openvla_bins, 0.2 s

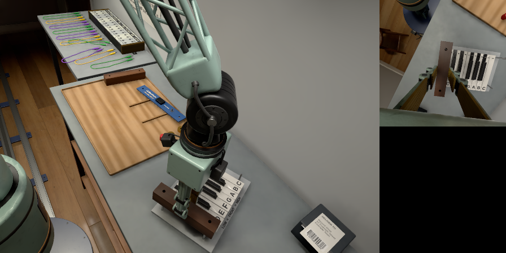R -7 200 664, -13 72 69, 54 -53 66, 38. Base. Camera 732, 13 -72 -69

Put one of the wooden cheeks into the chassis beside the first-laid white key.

128 130 130 128 128 128 40 128 128 128
